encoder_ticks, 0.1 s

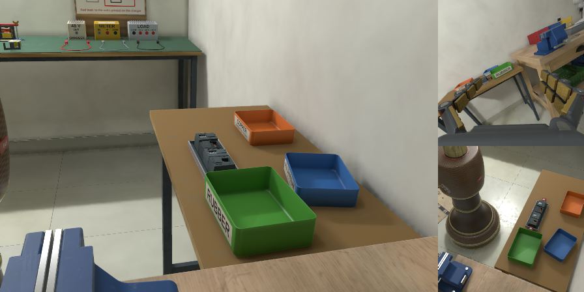R joints 105 34 43 111 86 85 13, 215 -380 164, 98 -18 -7, -19 -92 -35, 132. Torso joints 270. Camera 580 -1003 451, 14 91 -40, 99 -13 4
3241,2431,2536,3310,3027,3020,2193,132,270

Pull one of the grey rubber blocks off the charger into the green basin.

3241,2432,2536,3310,3027,3020,2193,92,270
